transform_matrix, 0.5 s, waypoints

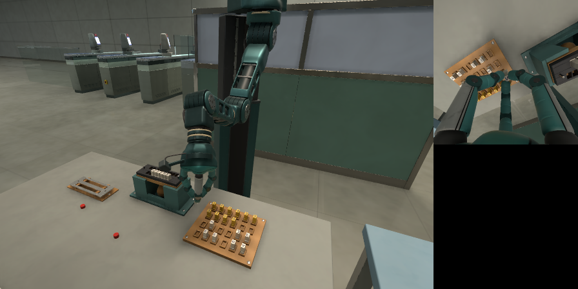R 482 -383 111, -4 -5 -100, -97 24 3, 9, tips 0 -12 153, 12 7 153, -11 6 152. Base. Camera 938 -493 486, -85 30 -43, 33 94 2
matrix: -0.236 -0.971 -0.041 0.482 -0.970 0.238 -0.046 -0.383 0.054 0.029 -0.998 0.111; gripper: 0.009; thumb: 0.000 -0.012 0.153; index: 0.012 0.007 0.153; middle: -0.011 0.006 0.152
base: 0.000 0.000 0.000

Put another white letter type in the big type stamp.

matrix: -0.236 -0.971 -0.022 0.409 -0.971 0.237 -0.017 -0.434 0.021 0.017 -1.000 0.158; gripper: 0.000; thumb: 0.000 -0.008 0.150; index: 0.007 0.004 0.151; middle: -0.008 0.004 0.150
